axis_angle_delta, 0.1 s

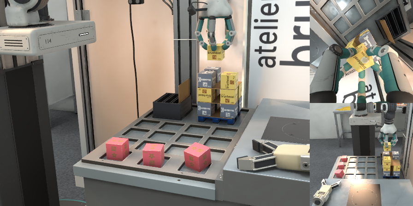R 601 257 262, 1 0 -100, -7 100 0, 48, tips 0 -32 146, 29 -9 146, 18 26 145, -18 26 146, -30 -9 146. Base. Camera 978 -974 446, -43 86 -28, 90 43 -4

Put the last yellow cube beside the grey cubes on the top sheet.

position: 2.4 4.2 -1.0; rotation: 0.65 0.03 -0.76 0.7; gripper: 3.3; thumb: 0.0 0.9 -0.4; index: -1.2 0.4 -0.5; middle: -0.1 -1.0 -0.3; ring: 0.1 -1.0 -0.3; little: 1.2 0.4 -0.5
